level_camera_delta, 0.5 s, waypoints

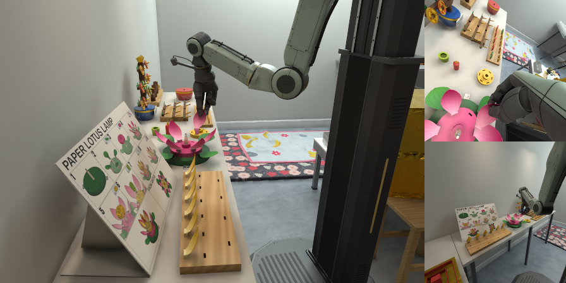R -45 369 1183, -8 94 -34, 30 34 89, 0, tips 19 47 149, 31 63 150, 8 63 150, -14 52 68. Base. Camera 517, 0 38 92, 100 0 0

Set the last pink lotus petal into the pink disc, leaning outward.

R490531516504515502500t501507498i499496499m500497498r500499500 B500500500
